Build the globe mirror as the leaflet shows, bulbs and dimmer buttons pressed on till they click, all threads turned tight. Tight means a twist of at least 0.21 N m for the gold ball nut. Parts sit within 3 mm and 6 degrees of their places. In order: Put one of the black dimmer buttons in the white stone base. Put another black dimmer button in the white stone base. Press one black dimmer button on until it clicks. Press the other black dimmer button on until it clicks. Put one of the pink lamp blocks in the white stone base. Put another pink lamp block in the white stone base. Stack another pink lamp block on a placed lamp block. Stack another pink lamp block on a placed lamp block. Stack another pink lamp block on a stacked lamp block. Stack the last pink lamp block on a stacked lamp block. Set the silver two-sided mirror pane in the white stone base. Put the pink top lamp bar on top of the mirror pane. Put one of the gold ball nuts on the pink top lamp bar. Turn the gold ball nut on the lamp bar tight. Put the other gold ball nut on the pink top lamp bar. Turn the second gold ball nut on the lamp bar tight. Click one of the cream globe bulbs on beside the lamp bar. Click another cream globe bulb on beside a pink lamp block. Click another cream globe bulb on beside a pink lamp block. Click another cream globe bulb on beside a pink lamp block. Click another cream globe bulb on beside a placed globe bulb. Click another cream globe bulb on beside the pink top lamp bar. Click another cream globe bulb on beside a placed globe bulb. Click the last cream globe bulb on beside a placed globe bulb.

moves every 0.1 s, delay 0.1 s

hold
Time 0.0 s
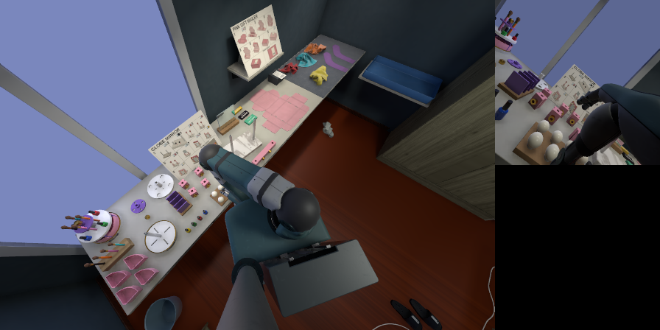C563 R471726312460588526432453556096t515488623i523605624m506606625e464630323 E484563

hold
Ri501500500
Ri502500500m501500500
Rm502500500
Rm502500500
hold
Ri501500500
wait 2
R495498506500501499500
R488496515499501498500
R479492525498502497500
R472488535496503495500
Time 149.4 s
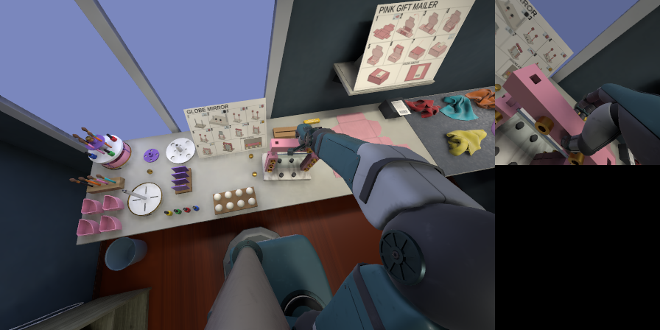C567 R552650337514599502495498600035t515521624i523571625m506571626e541539243 E580567

R500511499
R500510500
R500509500
R500505499
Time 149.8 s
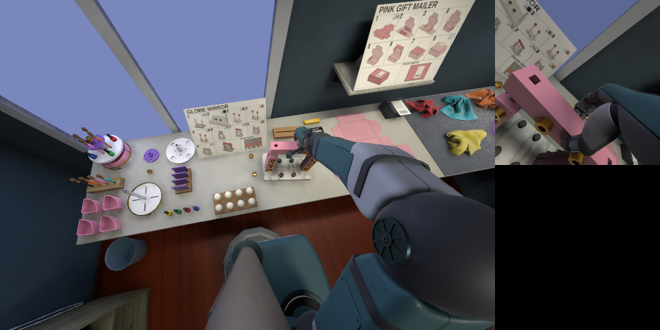C567 R552655337514599502495498600035t515521624i523571625m506571626e541540246 E580567

R500501499
hold
hold
R499507500
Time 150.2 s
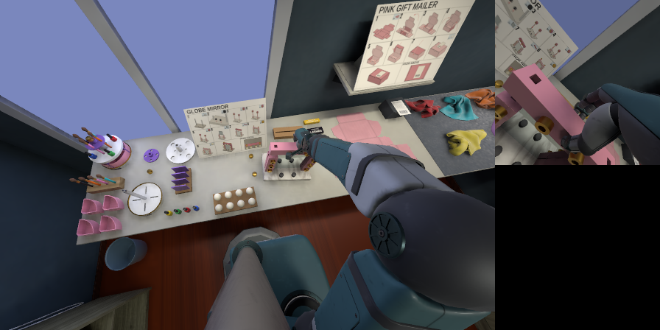C567 R552656337514599502495498600035t515521624i523571625m506571626e541541247 E580567

R499515500
R500517500
R500514499
R500508499
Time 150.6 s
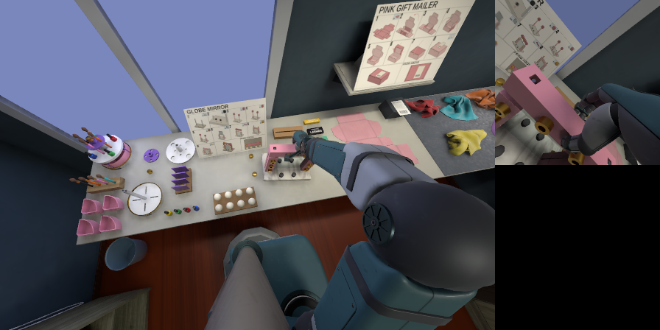C567 R551662337514599502495498600035t515521624i523571625m506571626e542544250 E580567

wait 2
Rt501510498i500495499m500495498
Rt500503500i500498500m500498500
Rt500499500i500501500m500501500
Rt500497500i500503500m500503500
Rt500496500i500505500m500505500
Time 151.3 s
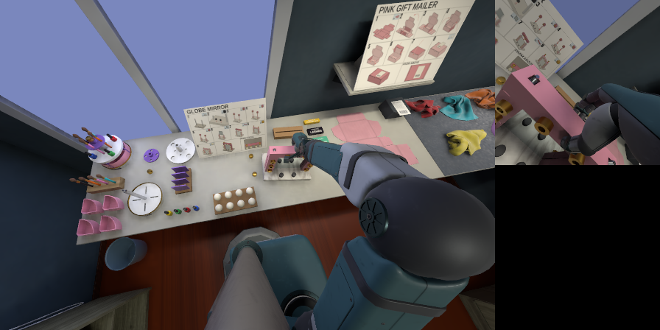C567 R551664337514599502495498600038t515519625i524572625m506572626e542544251 E580567

Rt500491500i500509500m500510500
Rt500494500i500507500m500508500
hold
Rm500501500
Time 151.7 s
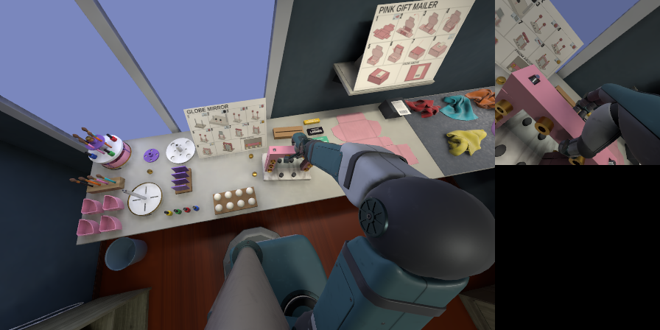C567 R551664337514599502495498600054t515512625i524581625m507581626e542545251 E580567

Rt501500500
hold
Rt500501500
R500499500
R499494500
R498487499
R491478498500499501500
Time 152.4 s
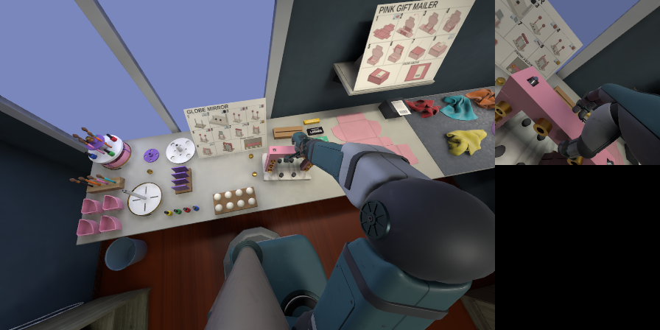C567 R551662337514599503495498600054t515512625i524581625m507582626e542544250 E580567

R482471496500498501500
R468474494499497503500
R456481492499497504500
R451488492499497505500
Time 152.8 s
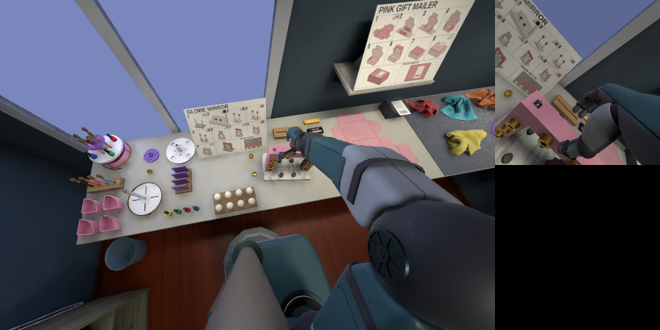C567 R541651336511599502492498600054t515512625i524581625m507582626e538538243 E580567

R448495491499496505500
R448502491499496505500
R450511492499496505500
R458526493499497504500
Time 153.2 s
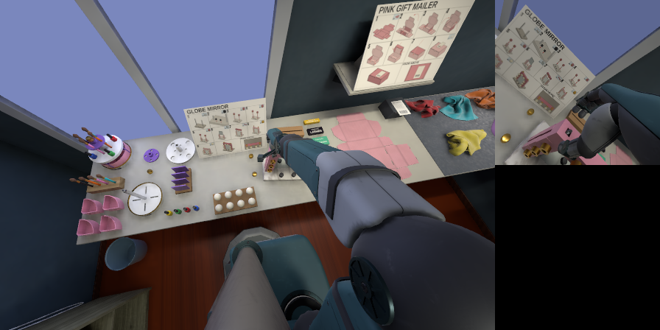C567 R519650331504600501486499599054t515512625i524581625m507582626e532536240 E580567

R468539495499497503500
R480547497
R490551498
R496553499500500501500
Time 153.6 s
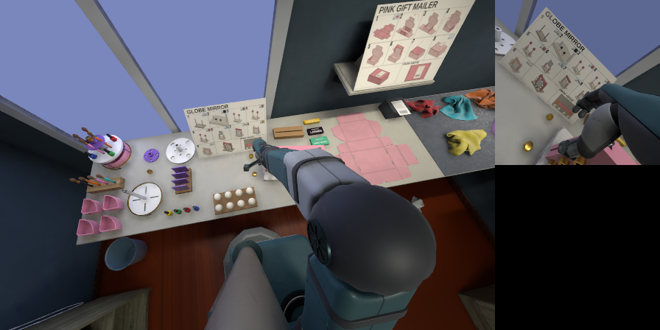C567 R507671329500600500482500598054t515512625i524581625m507582626e525546252 E580567

R498553499
R499553499
R500552499
R500551499
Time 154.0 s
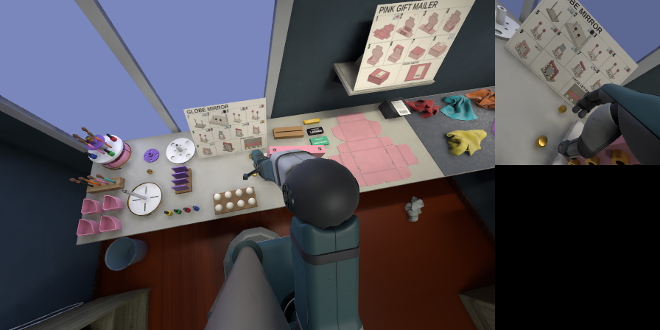C567 R507691329500600500482500598054t515512625i524581625m507582626e523557262 E580567

R500548500
R500537500
R500525499
R500512499
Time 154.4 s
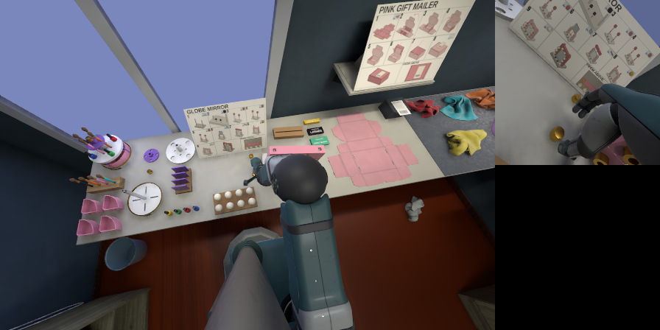C567 R507711329500600500482500598054t515512625i524581625m507582626e521575273 E580567

hold
hold
hold
R500507500t500502500i500499500m500499500
R500514499t500506500i500497500m500497499
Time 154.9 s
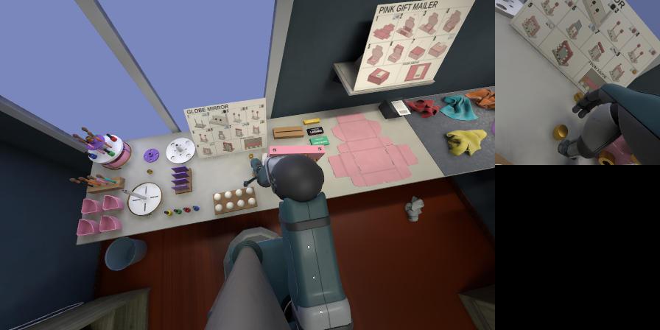C567 R507712329500600500482500598054t515512625i524581625m507582626e521577274 E580567

R500516499t500501500i500499500m500499500
R500516500t500506499i500497499m500496499
R500515499t500502500i500497500m500496500
R500512499t500504500m500498500
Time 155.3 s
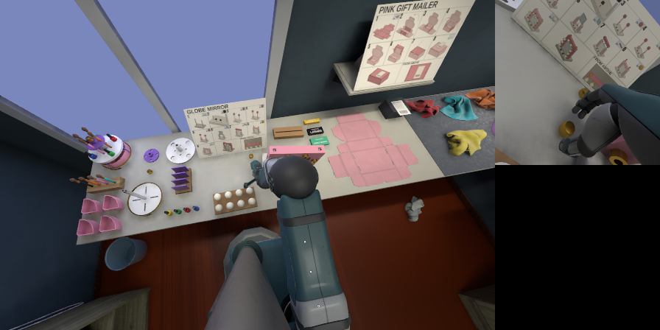C567 R507720329500600500482500598046t515517624i524578625m506578625e520583276 E580567

R500507500t500499500i500501500
R500501500500499499500t500499500i500499500m500499500
Rm500499500
R500500500500500500500i500499500
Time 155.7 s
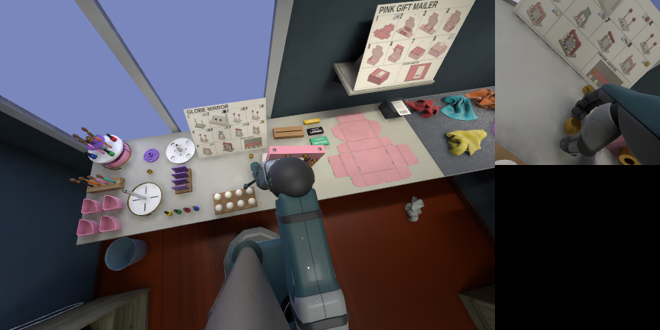C567 R507722329500600500482500598044t515518624i524577625m506577625e520585276 E580567

Rt500505500i500495500m500495500
hold
Ri500496500m500495500
Rt500504500i500496500m500495500
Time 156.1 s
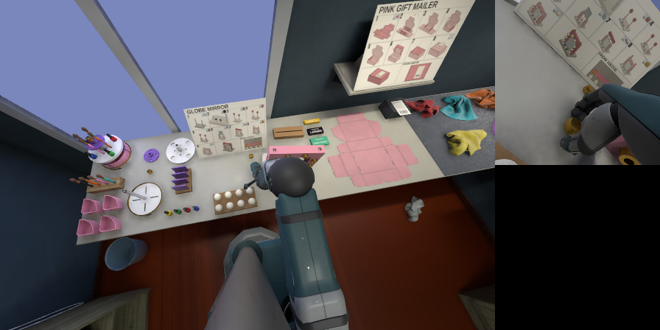C567 R507722329500600500482500598037t515521624i524573625m506573625e520585276 E580567

Rt500504500i500496500m500495500
Rt500504500i500496500m500495500
Rt500504500i500496500m500495500
Rt500504500i500496500m500495500
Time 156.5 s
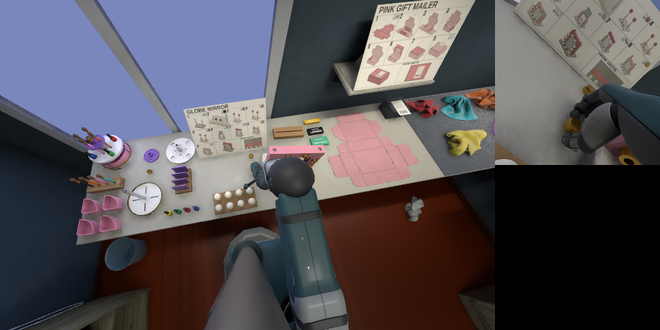C567 R507722329500600500482500598026t515526624i523567625m506566625e520585276 E580567

Rt500505500i500496500m500495500
Rt500499500i500495500m500501500
Rt500504499i500499500m500498499
Rt500509498i500498499m500496498
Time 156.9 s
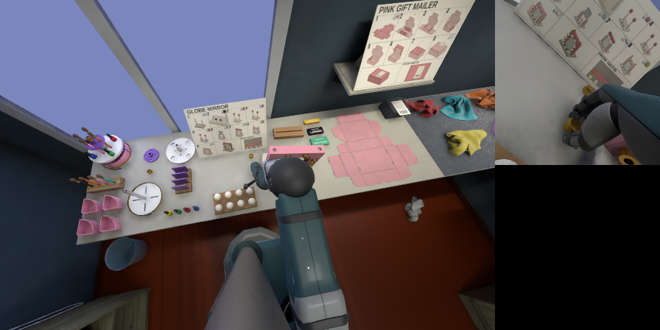C567 R507722329500600500482500598023t515526625i524564626m506564626e520585276 E580567

Rt501514497i499497499m500494498
Ri499495499
R500497500m499493498
R500488500t501512497i499494498
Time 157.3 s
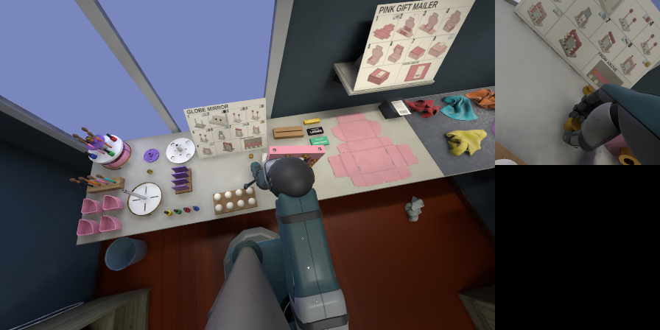C567 R507722329500600500482500598020t515529625i524565626m507564625e520585276 E580567

R501476500
R501465500t501513496i499494498
R502457500
R503450501500501500500m500493497
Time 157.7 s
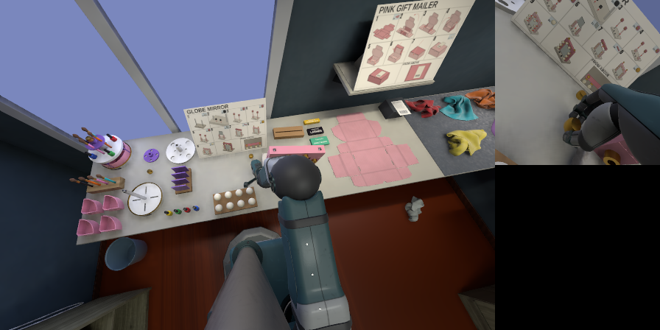C567 R507710329500600500482500598020t515529624i523564625m506563626e521572271 E580567

R504447501
R504446501499501500500
R504446501499501500500
R504446502
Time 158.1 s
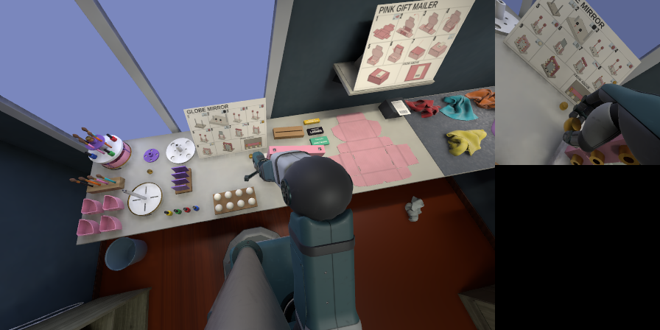C567 R508690329500600500483500599020t515529624i523564625m506563625e523558263 E580567

R505446502500501500500
R506446502
R507446502499501500500
R512448505499503500500
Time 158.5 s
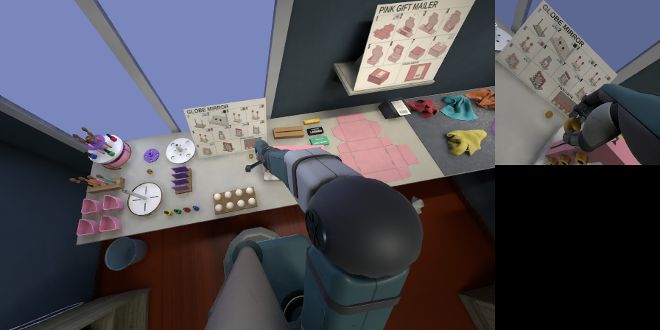C567 R511663330500600500485500599020t515529624i523564625m506563625e527540246 E580567

R519453508500504500500
R531471511500506500500
R538489514500508500500
R529506511
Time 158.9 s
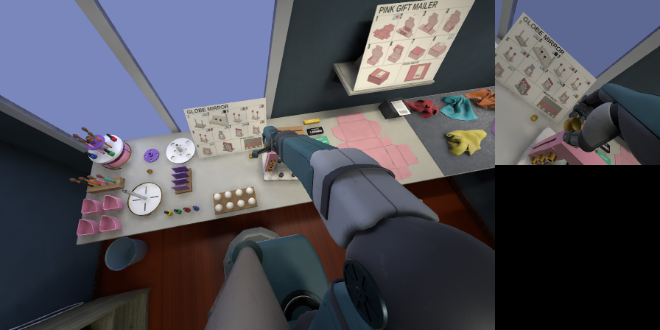C567 R521646334500600500493500600020t515529624i523564625m506563625e532536240 E580567

R514514505500502499500
R505511501
hold
hold
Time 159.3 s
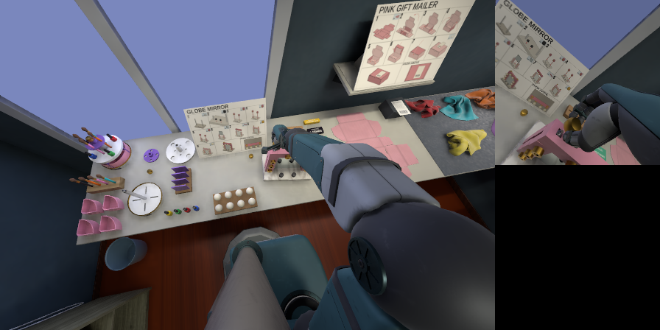C567 R526650336501600500496501600020t515529624i523564625m506563625e533538243 E580567

hold
R500504499500499499500
R500508498500497498500
R499510499
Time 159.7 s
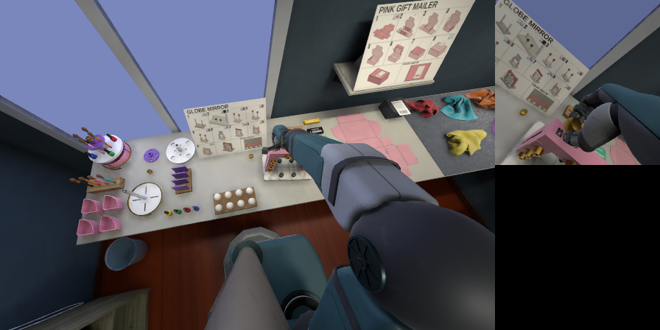C567 R527652336502600500495500600020t515529624i523564625m506563625e533539244 E580567

R499511499
R500511500
R500509500
R500506500
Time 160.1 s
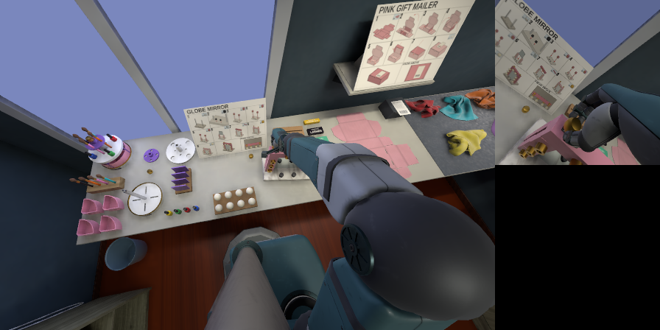C567 R526656336502600500493500600020t515529624i523564625m506563625e533540246 E580567

R500502499
hold
hold
R502499500500509506500
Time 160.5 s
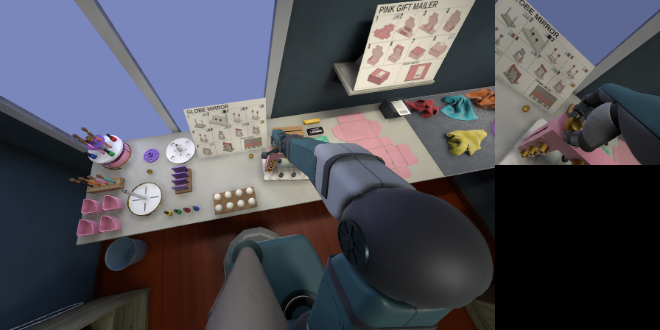C567 R526657336502600500493500600020t515529624i523564625m506563625e533541247 E580567

R503500500501519513500
R504500499503524517500
R504500498504525519500
R504500497506526520500
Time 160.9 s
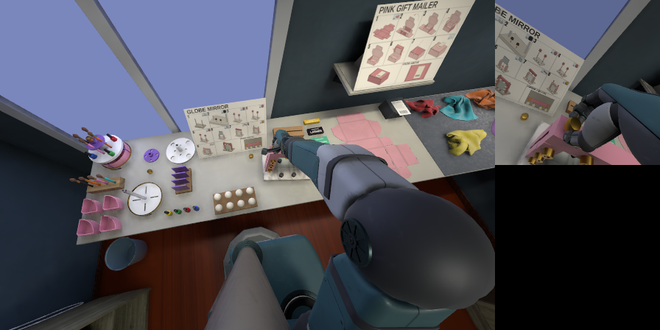C567 R527658336483598504521499598020t515528624i524564625m506563625e534541246 E580567

R504501497508525520500
R503502496510523521500
R503502496512522521500
R502503496513517518500
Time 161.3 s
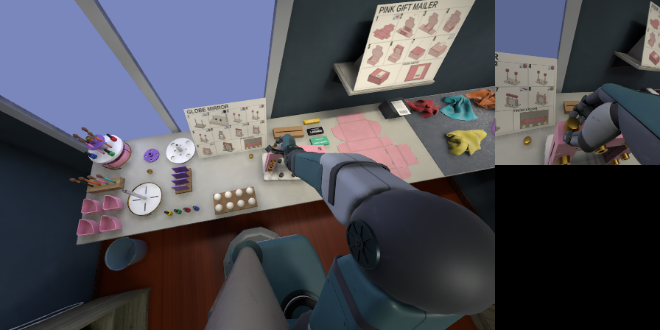C567 R527658336459587528555500583020t515528624i524564625m506562625e535541247 E580567

R501502497511512514500
R500501498506506508500
R500501499
Rt501512497m500496499
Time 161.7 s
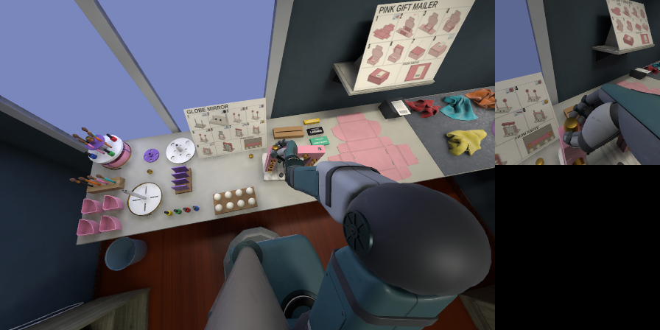C567 R527658335451574545567500574020t515528624i524565625m506562625e535542249 E580567

R499500500500500500500t501510498
Rt500508499i499496499m500497500
Rt500503500i500499500m500499500
Rt500499500i500501500m500501500
Rt500497500i500503500m500503500
Rt500495500i500505500m500505500
Ri500505500m500507500
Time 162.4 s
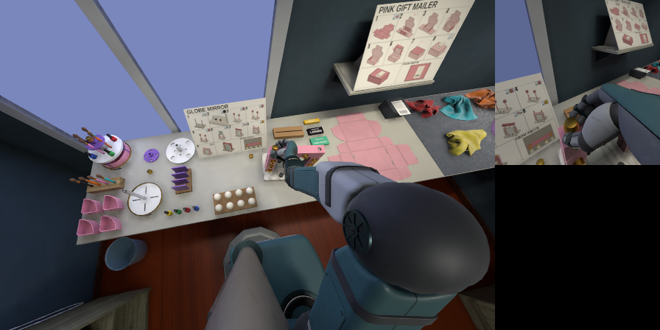C567 R527658335451575545567500574025t514526625i524567626m506564625e535542249 E580567

Rt501498500i500503500m500507500
Rm500503500
R500499500499499498500
R499496501495492490500
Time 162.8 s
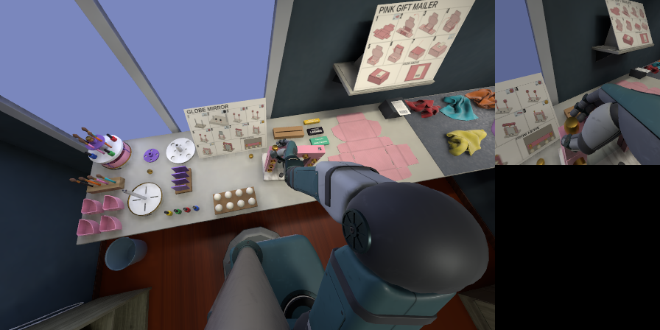C567 R527658335451575544567500574034t515522625i524571626m506571625e535542249 E580567

R498493503490484481500
R497492504485474473500
R496491505481466468500
R495492506480461468500t500501500
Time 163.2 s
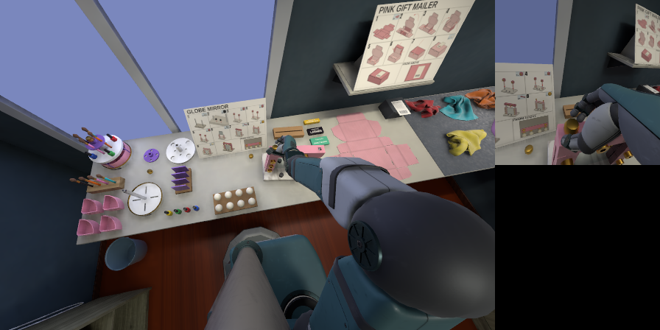C567 R527656336465591523547496588034t515522625i524571626m506571625e535540245 E580567

R494495505481458471500
R493498503481456474500
R493500502481454477500
R494500501482452480500
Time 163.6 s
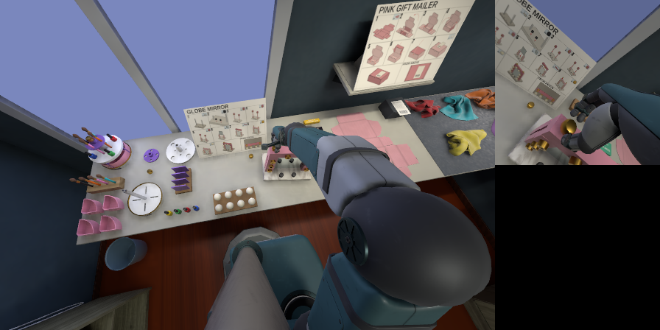C567 R526654337512598483480519596033t515523625i524571626m506571625e532543250 E580567

R494500500482451483500
R494500499482450486500
R495501498482450489500
R496500497484449492500
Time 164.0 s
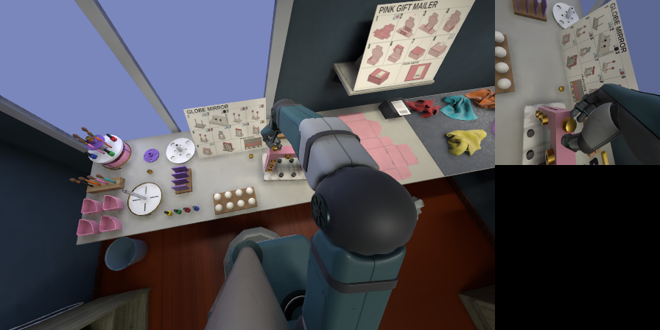C567 R525654337547586481435548559033t515523625i524571626m506571625e529549256 E580567

R498500496486448495500
R500499494492447497500
R502499493497446499500
R504499492500445500500
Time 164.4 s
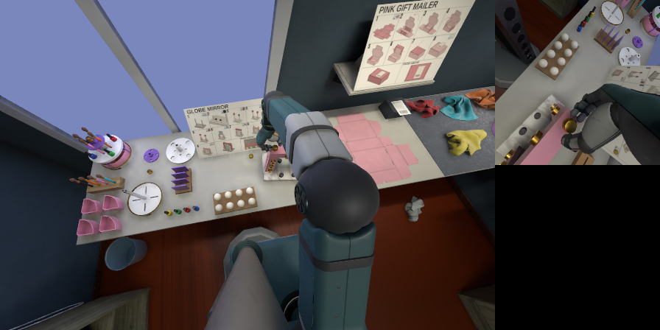C567 R525653336558580515423560480033t515523625i524571626m506571625e526552259 E580567

R505500493500445500500
R505502495500446500500
R506503496500447500500
R506504497500455500500
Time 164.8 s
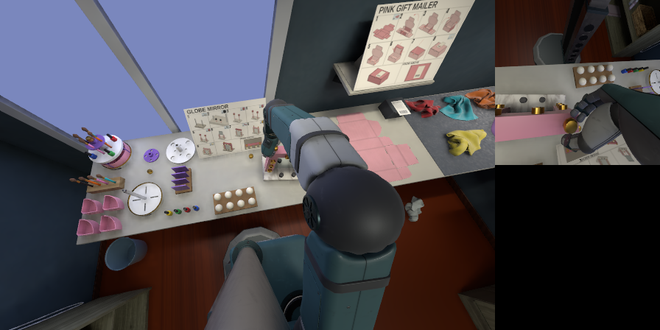C567 R526654335533580550456560434033t515523625i524571626m506571625e527548255 E580567

R505504498500465500500
R502503500500480500500
hold
R500500500
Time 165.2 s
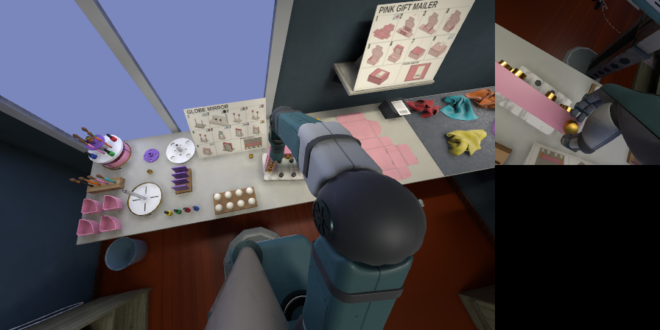C567 R527655335504580560495560420033t515523625i524571626m506571625e529546253 E580567

hold
Rt500506500i500494500m500496501
hold
Rt500506500i500494500m500495500
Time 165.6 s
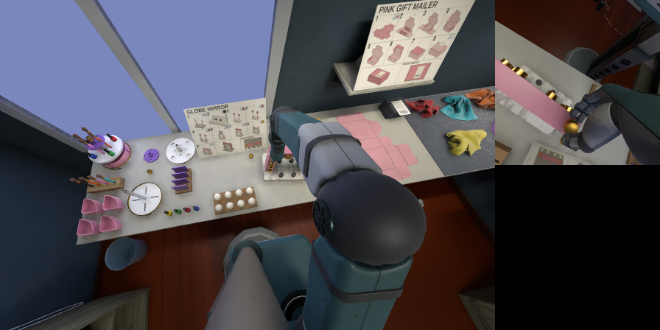C567 R527656335503580560495560420027t515526625i524568626m506569626e529546253 E580567

Rt500506500i500494500m500494500
Ri500494500m500499500
Rt500502499i500498499m500498499
Rt500507497i499496498m500495497
Rt500508497m500495498
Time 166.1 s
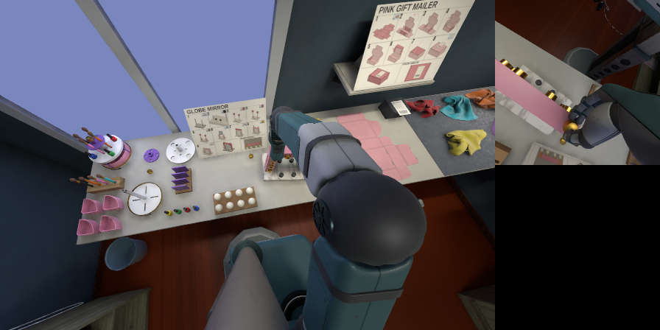C567 R527656334503580560495560420019t515531624i524563626m506567626e529546253 E580567

R500500500500502500500t500507498
R498500501500514500500
R496501502500528500500
R494501503500542500500
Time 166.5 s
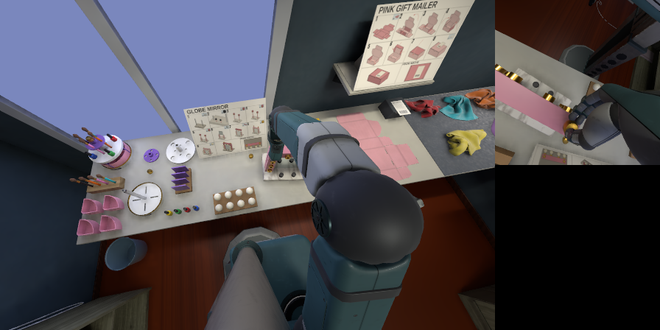C567 R526655335516580558479560423015t515534623i523562625m506566625e528547254 E580567

R494502505500551500500
R494502507500555500500
R496502508500556500500
R498502509500557500500
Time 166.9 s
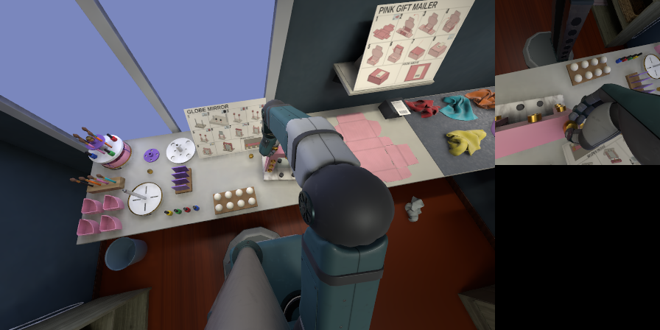C567 R525655335553580529430560461015t515534623i523562625m506566625e526552259 E580567

R500502509500557500500
R502502509500557500500t501503500m500495499
R504502509501557500500
R506502507501556500500
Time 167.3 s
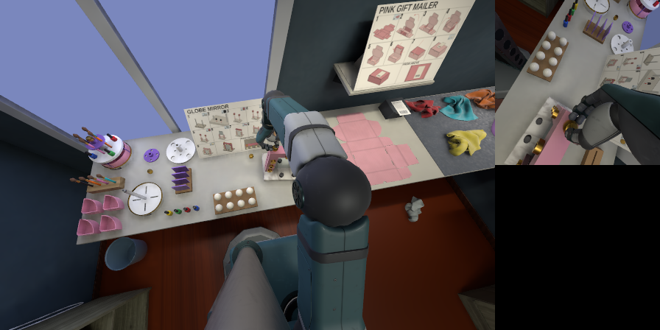C567 R525655337559580485423560519015t515534624i523562625m507566625e527557263 E580567

R508502506500556500500
R509502504500557500500
R510502502500557500500
R511502500500556500500
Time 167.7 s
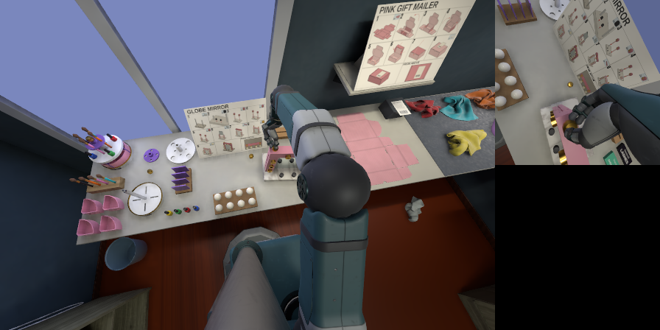C567 R525655338528580446463560571015t516534624i524562625m507566626e530561266 E580567

R510502499500556500500
R510502497500557500500
R510502494500557500500
R508502493499556500500
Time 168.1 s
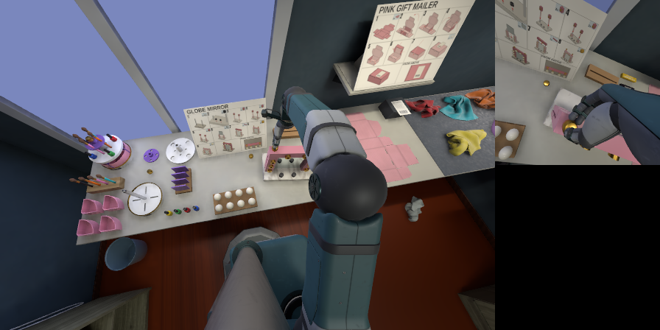C567 R527655338478580444529560575014t516534624i524562625m507565625e534559265 E580567

R506502492499556500500
R505502491500556500500
R503502490500556500500
R501502490499557500500
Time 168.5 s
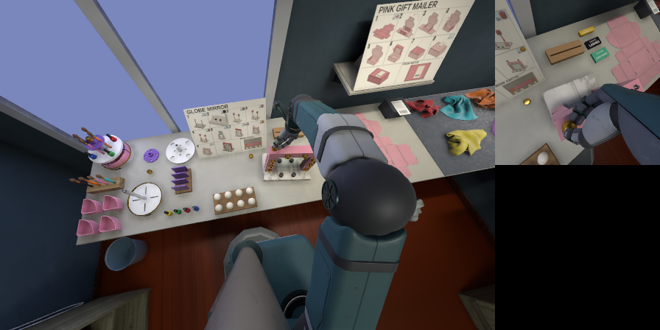C567 R528655337442580485577560521014t516533624i523561625m507564625e536552259 E580567

R499502490499557500500
R497502490499556500500
R495502491499556500500
R493502493499556500500
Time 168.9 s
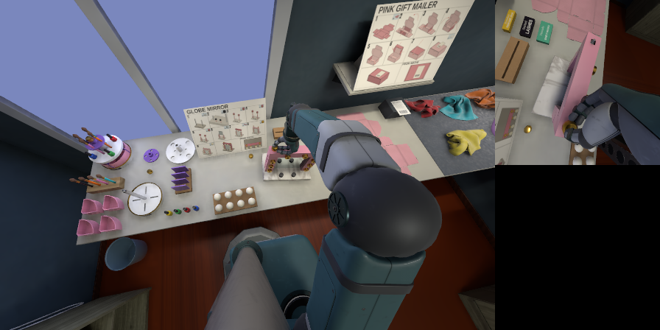C567 R528656336447580528571560463014t515533624i523561625m507564625e535548255 E580567

R493502495499555500500
R493502497500547500500
R494502499500536500500
R496502500499520500500
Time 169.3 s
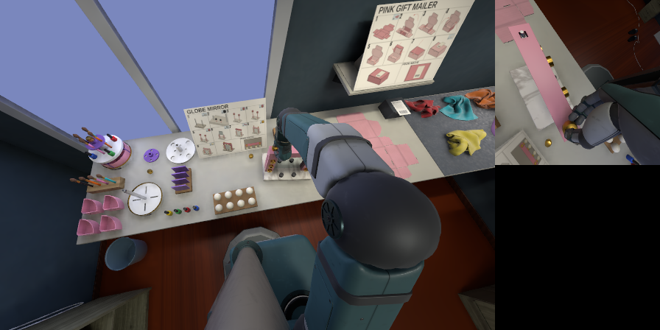C567 R527656335480580557526560425014t515533624i523560625m507564625e532546253 E580567

R498502501499507500500
hold
Rt500505498m500497499
Rt500504499m500498499
Rt500501500i500499500m500499500
Rt500499500i500501500m500501500
Rt500497500i500503500m500503500
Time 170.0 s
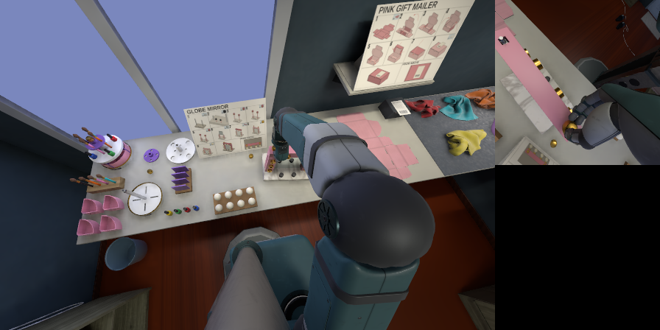C567 R527656334487580558518560422015t515533624i523561625m507565625e531546253 E580567

Rt500494500i500505500m500506500
R500501501t500489500i500510500m500506500
Rt500489500m500503500
Rt500494500i500504500
